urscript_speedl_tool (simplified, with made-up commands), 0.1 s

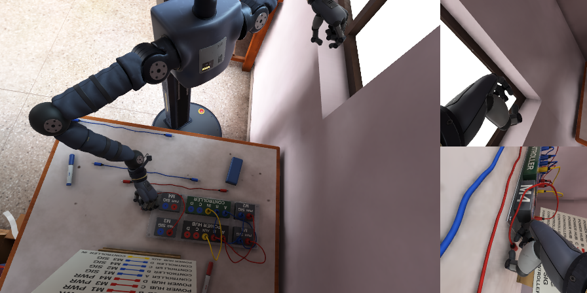R -164 1042 108, -34 69 -63, 88 0 -48, 11, tips 17 28 106, 18 66 107, 6 44 74, -10 40 66, -21 40 59. L 412 507 545, 31 87 -39, -54 50 67, 12, tips 17 -28 106, 17 -66 108, 6 -43 74, -10 -40 66, -21 -39 60. Base. Camera 1044, 15 92 36, 99 -16 0

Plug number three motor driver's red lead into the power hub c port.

right: speedl(in_tool([0.010, -0.002, -0.003, 0.00, 0.00, 0.00]), a=5)
right: rq_move(233)
right: set_thumb([-0.004, 0.042, 0.007])
right: set_index([0.000, -0.041, 0.010])
right: set_middle([0.000, 0.000, 0.000])
right: set_ring([0.000, 0.000, 0.000])
right: set_little([0.000, 0.000, 0.000])
left: speedl(in_tool([0.000, 0.000, 0.000, 0.00, 0.00, 0.00]), a=5)
left: rq_move(223)
left: set_thumb([0.000, 0.000, 0.000])
left: set_index([0.000, 0.000, 0.000])
left: set_middle([0.000, 0.000, 0.000])
left: set_ring([0.000, 0.000, 0.000])
left: set_little([0.000, 0.000, 0.000])
set_base([0.000, 0.000, 0.00])
